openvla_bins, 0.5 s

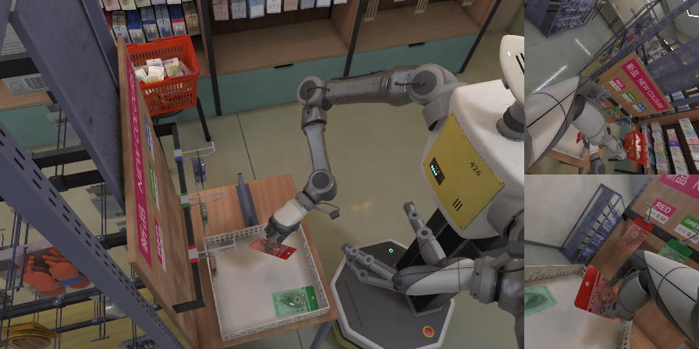R 35 209 1177, -40 74 54, -67 17 -73, 26, tips 13 19 134, 16 74 135, 7 49 67, -11 47 60. L 193 91 642, -44 -62 65, 79 -61 -4, 104, tips 9 10 133, 25 -112 135, 6 -113 135, -11 -113 131. Camera 1252, 0 -57 -82

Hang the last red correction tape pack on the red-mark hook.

117 129 95 74 167 161 27 128 128 128 128 128 128 128 128 128 128 128 128 128 128 128 128 128 128 255 128 128 128 128 128 128 128 128 128 128 128 128
